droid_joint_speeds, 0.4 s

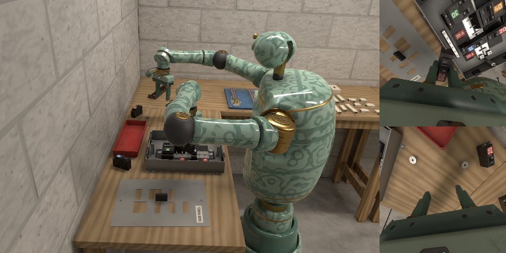R joints 105 38 -94 63 -122 112 108, 610 -320 1015, 1 0 -100, 87 -50 1, 62. L joints 108 32 -92 121 133 -108 88, 388 98 1016, 0 1 -100, -56 -83 -1, 23. Torso joints 304. Base. Camera 166 1155 1661, 17 -87 -47, -98 -22 4

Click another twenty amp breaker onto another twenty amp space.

[0.00, 0.00, 0.00, 0.00, 0.00, 0.00, 0.00, 0.44, -0.22, -0.68, 0.19, -0.03, -0.06, -0.15, -0.62, 1.00, 0.001, 0.000, 0.000, 0.000]
